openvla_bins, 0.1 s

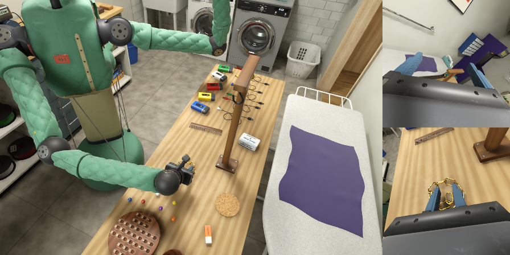R -19 174 987, 31 -9 95, 91 33 -26, 29. L 216 -551 781, 52 72 -45, -74 12 -66, 110. Camera 860, 4 -69 -72

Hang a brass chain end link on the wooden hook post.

128 130 130 128 128 128 67 128 128 128 128 128 128 255
